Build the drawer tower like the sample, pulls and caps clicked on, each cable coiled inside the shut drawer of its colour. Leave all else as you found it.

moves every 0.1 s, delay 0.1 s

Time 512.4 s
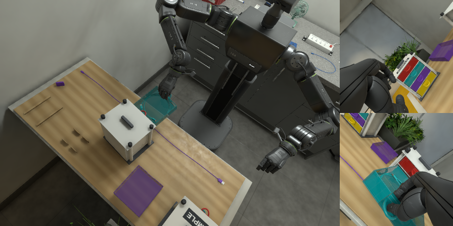C559 R523706396497600494448494415003t515530604i517547606m504546604r490543601l476544592e515642488 L614688305466586462575549544016t514480590i514441592m506464562r492466555l482468550e711680364

R499498498499497500500
R498498500499496500500
R496498501500495501500m503490494
R495499503499494501500
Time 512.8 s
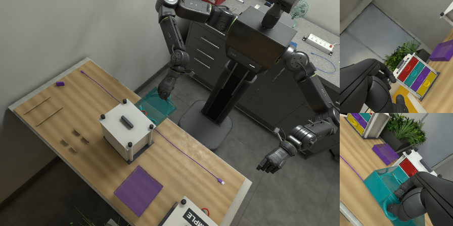C559 R523706395497600494451493413003t514530604i517547606m502545604r490543601l476544592e515642488 L614688305466586462575549544016t514480590i514441592m506464562r492466555l482468550e711680364

R495499504498494502500
R496500504497496503500t498530484i499475486m498492496r501496498
R498500504496497504500
R500501503495498505500
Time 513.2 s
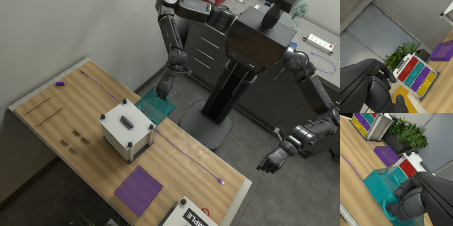C559 R521706395495600492457490410004t515530604i517547606m506546604r490542601l476544592e515643491 L614688305466586462575549544016t514480590i514441592m506464562r492466555l482468550e711680364

R501500502494499505500
R501500502495500504500i499474485m500491494e500503502
R501499501496500503500
R501499501
